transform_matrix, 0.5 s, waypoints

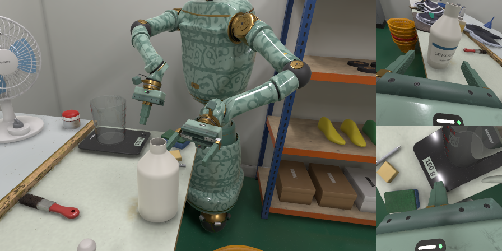R 547 183 70, 43 24 -87, 51 -86 1, 0. L 596 510 109, 89 39 -25, 39 -92 -1, 110. Camera 985 1006 495, -56 -71 -43, -80 60 4
right matrix: 0.748 0.509 0.426 0.547 0.450 -0.861 0.238 0.183 0.487 0.014 -0.873 0.070; gripper: 0.000
left matrix: 0.239 0.395 0.887 0.596 0.088 -0.919 0.385 0.510 0.967 -0.014 -0.254 0.109; gripper: 0.110

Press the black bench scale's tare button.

right matrix: 0.752 0.504 0.425 0.551 0.446 -0.863 0.236 0.189 0.486 0.012 -0.874 0.058
